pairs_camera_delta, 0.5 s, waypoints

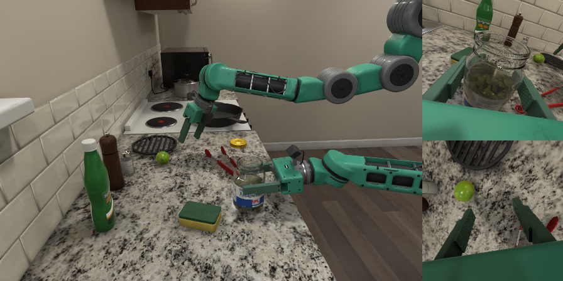R -78 -8 970, -37 79 48, 62 -18 77, 71. L 87 105 718, -99 13 4, -1 -40 92, 83. Base. Camera 459, -2 -92 -40

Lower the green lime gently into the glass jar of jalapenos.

R: position x=-56 y=+17 z=-34 rotation rx=+11.6 ry=-23.8 rz=-5.7 | L: position x=+0 y=+0 z=+0 rotation rx=-0.2 ry=+0.0 rz=+0.0 grip=-17 | base forward=+0 left=+0 turn_left=+0.0
